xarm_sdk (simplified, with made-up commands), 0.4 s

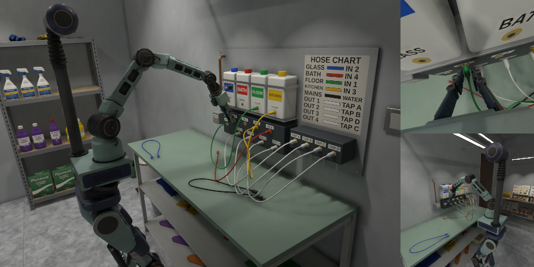R 734 14 267, 48 0 -88, -1 -100 0, 23. Base. Camera -203 -1215 700, 48 82 -32, 85 -53 -6
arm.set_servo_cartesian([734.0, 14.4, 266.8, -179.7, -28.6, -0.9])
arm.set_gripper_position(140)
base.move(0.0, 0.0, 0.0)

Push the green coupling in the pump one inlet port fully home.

arm.set_servo_cartesian([734.3, 14.3, 266.0, -180.3, -29.4, -0.1])
arm.set_gripper_position(0)
base.move(0.1, 0.0, 0.0)
